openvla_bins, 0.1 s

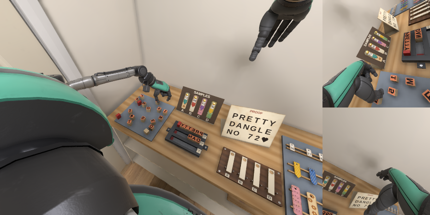R 285 -173 369, 2 67 74, 60 -60 52, 96, tips 15 -12 123, 21 106 124, 4 106 125, -13 107 122, -28 104 102. L 10 -43 717, 3 66 75, -98 17 -10, 24, tips 15 -20 124, 15 -74 125, 6 -43 74, -10 -40 66, -21 -39 59. Base. Head 37 46. Camera 1390, -3 -67 -74

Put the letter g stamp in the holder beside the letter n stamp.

128 128 128 128 128 128 255 128 128 128 128 128 128 128 128 128 128 128 128 128 128 128 111 132 128 128 138 137 65 128 128 128 128 128 128 128 128 128 128 128 128 128 128 128 128 128 128 128 128
